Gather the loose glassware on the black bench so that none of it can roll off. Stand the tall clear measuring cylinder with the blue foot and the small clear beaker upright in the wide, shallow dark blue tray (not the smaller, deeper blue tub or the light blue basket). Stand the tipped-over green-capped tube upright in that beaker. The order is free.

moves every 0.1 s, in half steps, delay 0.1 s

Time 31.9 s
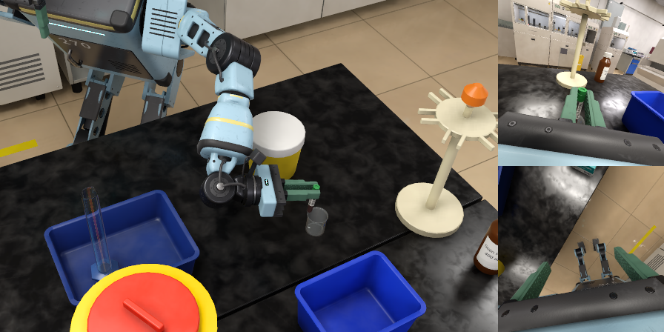C546 R387694528500600499404500528110e331673571 L553746464599508515515500401013e504708525

L511546499501498496500
L502546500
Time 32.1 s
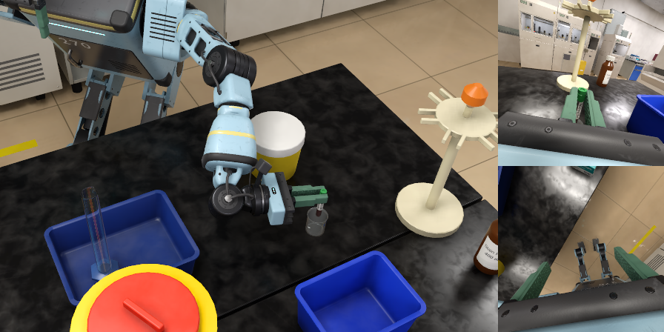C546 R387694528500600499404500528110e331673571 L557750464598504518518500402013e502713523

L500542500
L500532500
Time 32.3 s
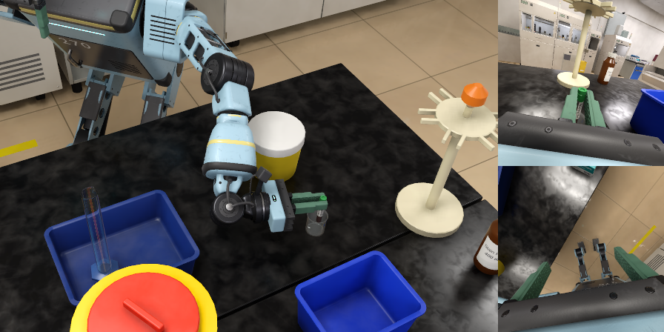C546 R387694528500600499404500528110e331673571 L557755464598503519519500402013e501717522

L500522500
L498514500
